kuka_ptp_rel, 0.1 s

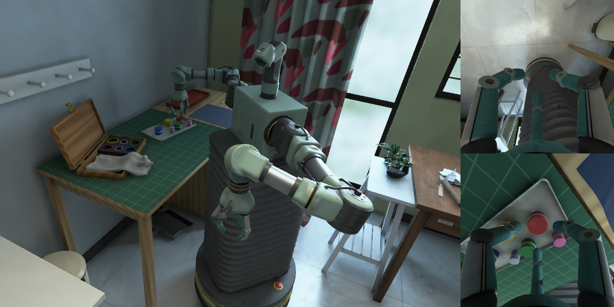R joints 98 115 -98 98 -128 109 -17, 174 -670 72, 1 1 -100, -82 57 0, 59, tips 0 -37 146, 32 19 147, -33 19 146. L joints 98 80 -82 130 -124 127 -15, 325 379 175, 0 0 -100, 93 -37 0, 48, tips 0 32 146, 28 -16 147, -28 -16 147. Torso joints 291. Base. Camera 656 945 817, -40 -76 -51, -91 42 8

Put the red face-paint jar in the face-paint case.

R: PTP_REL {A1 -0.12, A2 0.00, A3 0.05, A4 0.00, A5 0.09, A6 -0.10, A7 0.05}
R: GRIP(59.2)
L: GRIP(48.3)
